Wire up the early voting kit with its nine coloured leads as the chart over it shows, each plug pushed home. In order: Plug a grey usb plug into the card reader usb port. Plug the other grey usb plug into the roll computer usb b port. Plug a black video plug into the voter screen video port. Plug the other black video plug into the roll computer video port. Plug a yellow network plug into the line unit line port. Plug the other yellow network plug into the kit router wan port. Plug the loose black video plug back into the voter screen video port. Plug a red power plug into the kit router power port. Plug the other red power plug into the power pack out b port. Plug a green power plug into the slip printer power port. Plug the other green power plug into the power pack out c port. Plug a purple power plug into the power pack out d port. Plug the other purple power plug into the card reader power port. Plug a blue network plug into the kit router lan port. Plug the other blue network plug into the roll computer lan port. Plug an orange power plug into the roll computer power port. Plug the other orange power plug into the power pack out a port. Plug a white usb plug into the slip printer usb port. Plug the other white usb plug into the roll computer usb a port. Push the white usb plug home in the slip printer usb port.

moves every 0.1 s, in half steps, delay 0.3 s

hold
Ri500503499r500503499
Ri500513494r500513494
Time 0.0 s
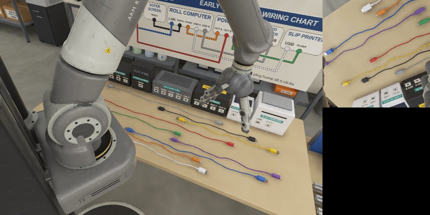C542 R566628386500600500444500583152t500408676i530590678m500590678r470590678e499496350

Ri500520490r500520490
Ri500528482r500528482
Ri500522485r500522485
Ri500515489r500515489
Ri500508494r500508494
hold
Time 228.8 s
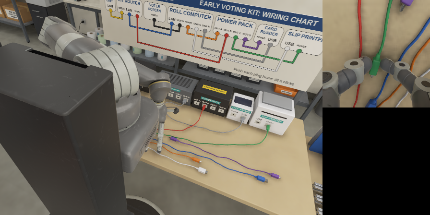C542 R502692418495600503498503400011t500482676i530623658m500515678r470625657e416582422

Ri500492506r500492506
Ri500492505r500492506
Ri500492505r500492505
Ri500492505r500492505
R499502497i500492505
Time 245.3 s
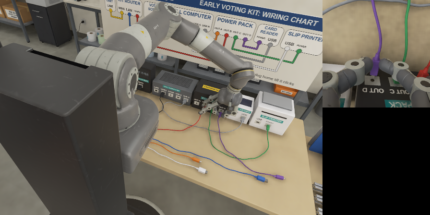C542 R589685445494599513404491528008t500483675i530601674m500514677r470595676e506569436

R504500505
hold
hold
hold
R501500506t500516493m500475488r500502499
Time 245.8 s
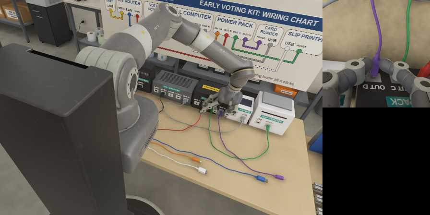C542 R590685446494599513404491528008t500483675i530601674m500514677r470595676e507569435

R503500507t500521491m500469483r500501499
R503500509501498498500t500521490i500499500m500468482
R504500512r500499500
R504500515502496501500i500498500
R506502519i500497501r500499501
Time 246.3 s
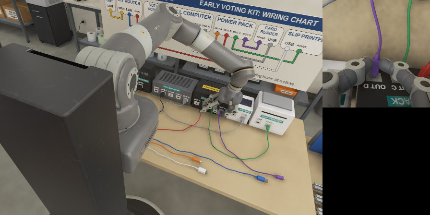C542 R590685447494599513404491528007t500484675i530601674m500514677r470596676e507569435

R507502522501498498500i500496502
R505502521501498498500
R505502521501498498500
R505502521
R505502521
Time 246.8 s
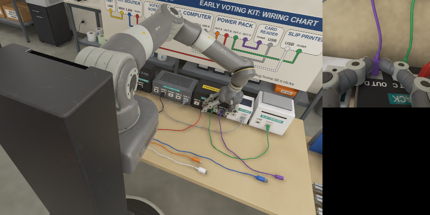C542 R591685448494599513404491525007t500484675i530597675m500514677r470595676e508570435

R505502521503500499500
hold
hold
R502502511
R501500503500500500500t500516493i500499500m500475488
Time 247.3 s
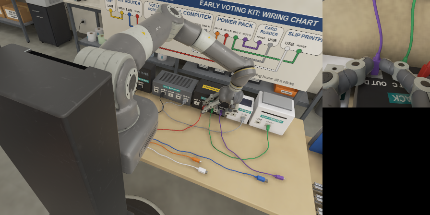C542 R591684448493599513403491523007t500484675i530595676m500514677r470595676e508570435

R501500503t500505498i500499500m500491497
R501500503t500499500i500501500m500501500
Rt500498500i500501500m500502500
R501502503t500497500m500503500
Rt500497500
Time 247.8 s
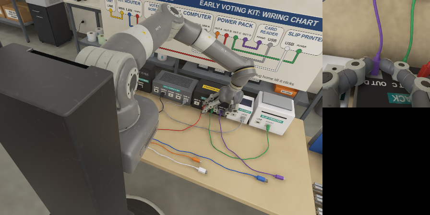C542 R591684448493599512403491523008t500484675i530594676m500515677r470595676e508570435

hold
hold
Rr500501500
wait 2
R499492497r500499500
R497484493r500499500
R493472483r500499500
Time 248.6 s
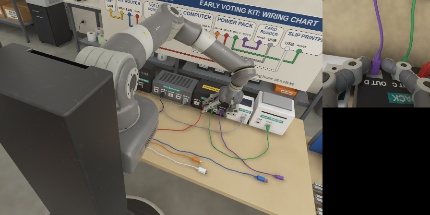C542 R591684448493599513403491523015t500480675i530596676m500518678r470596676e508570435

R492462470500504500500t500499500i500514492m500501500r500514492
R504466452498514499500t500498500i500517490m500502500r500520489e494476501
R521478434498528499500i500517490r500522487e511486495
R539492420497540501500i500516489r500517488e527498489
R551500412496546499500i500513490r500511491e537504485
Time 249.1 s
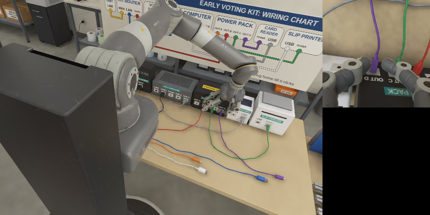C542 R590677441495599513404492528017t500479675i530605671m500519678r470605671e506564435

R553504410495550497500
R553504410495550497500i500505496
R553500410494550498500i500504496r500502498
R555502409496550499500
R554502411496550499500i500502498
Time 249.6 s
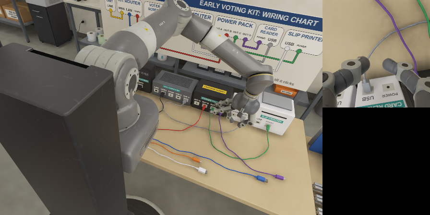C542 R602676420501599511423494563019t500478675i530621660m500520678r470623658e514563432

R554502411494550498500e548518470
R554502411494550498500
R554502411496550499500
R553504410494550501500
R554504411494548501500
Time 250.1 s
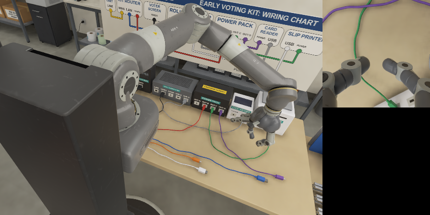C542 R618677394505600504462498592019t500478675i530625656m500520678r470625657e529565424

R555510414496538499500
R550518418497528501500e550532442
R537520436
R525516457499504497500
R511508481499500497500
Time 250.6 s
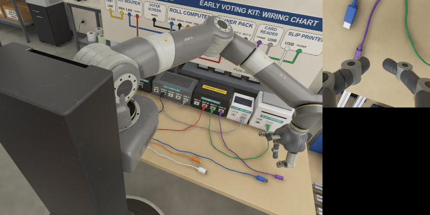C542 R633679370505600498504502600019t500478675i530625656m500520678r470625657e545570409

R502502497
hold
R500500500
R498502499
R494508501
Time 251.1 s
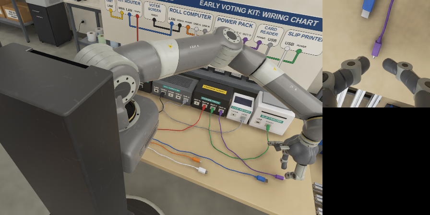C542 R638682362505600497508502600019t500478675i530625656m500520678r470625657e552574401

R491518503500502500500
R485526504
R483532503
R488530504
R496522502
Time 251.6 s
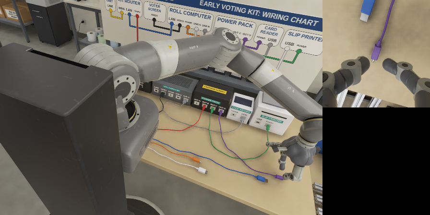C542 R636685362505600497509502600019t500478675i530625656m500520678r470625657e551575402

R499518502
R498516499
R500512500
R500506500
R500506500t500499501m500501501
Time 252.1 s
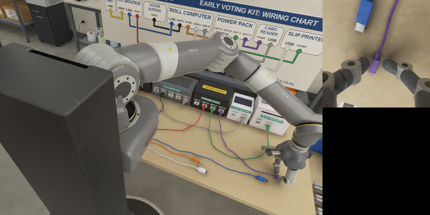C542 R634692363505600497509502600019t500478675i530625656m500520678r470625657e550579402

hold
Rt500503501m500498501
Rt500504501m500497501
Rt500505500
Rt500506500m500496501
Rt500506499m500495500
Rt500503500m500499500
Rt500504498i500498502m500494497r500498502
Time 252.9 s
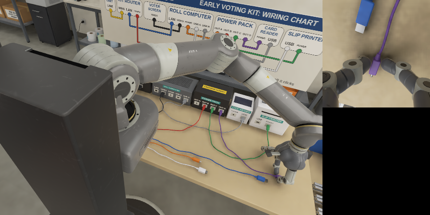C542 R634692362505600497509502600014t500480676i530625656m500517678r470625657e550580402

Rt500508497i500493506m500488495r500494505
Rt500511495m500482492r500493506
Ri500493506m500483493r500492506
Ri500492506r500492506
Ri500492506r500492506
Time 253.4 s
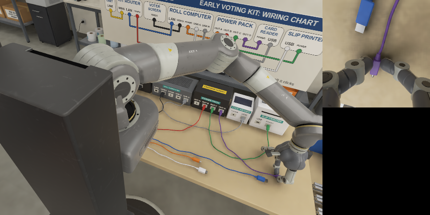C542 R634692362505600497509503600009t500483676i530623658m500516677r470623658e550580402

Ri500492506r500492505
Ri500492505r500492505
R501502503i500492505r500492505
R501496503r500492505
R499486502i500494503r500492505
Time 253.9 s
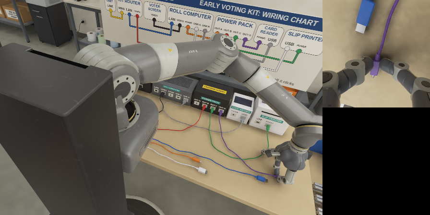C542 R634692362505600497509503600008t500483675i530612667m500515677r470611667e550580402

R498472503i500495503r500492504
R491458513
R483448525i500496502r500496502
R477446537500498500500
R470450547500492500500e463466543
